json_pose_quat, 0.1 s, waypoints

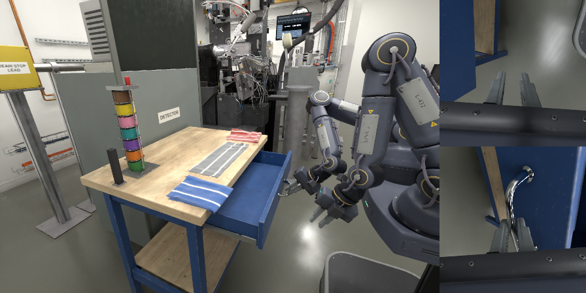R 449 -9 715, 68 -8 -73, 73 -7 69, 12. L 333 199 751, 43 -5 -90, -90 -2 -43, 22. Base. Camera 377 822 1247, 42 -83 -37, -90 -44 -3
{"right": {"position": [0.449, -0.009, 0.715], "rotation": [0.278, 0.689, 0.624, 0.242], "gripper": 0.012}, "left": {"position": [0.333, 0.199, 0.751], "rotation": [0.136, -0.691, 0.688, -0.173], "gripper": 0.022}, "base": [0.000, 0.000, 0.000]}

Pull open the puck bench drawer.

{"right": {"position": [0.438, -0.009, 0.714], "rotation": [0.265, 0.694, 0.626, 0.237], "gripper": 0.009}, "left": {"position": [0.333, 0.198, 0.751]}, "base": [-0.001, 0.000, 0.000]}
